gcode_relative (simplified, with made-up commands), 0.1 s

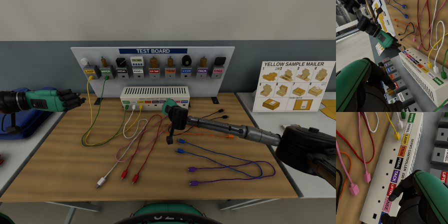R 546 -40 112, 63 -47 -62, 55 83 -7, 15, tips 15 26 124, 15 68 126, 6 44 75, -10 40 66, -22 39 60. L 488 366 245, 88 -29 -37, 33 94 6, 12, tips 16 -28 124, 15 -66 125, 7 -43 74, -10 -40 66, -22 -39 59. Base. Head 0 43. Camera 110 0 564, 69 0 -73, 0 -100 0

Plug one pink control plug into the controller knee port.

T1 G91 G1 X0.6 Y4.6 Z-13.4 A0.1 B0.2 C-0.8 S14.7
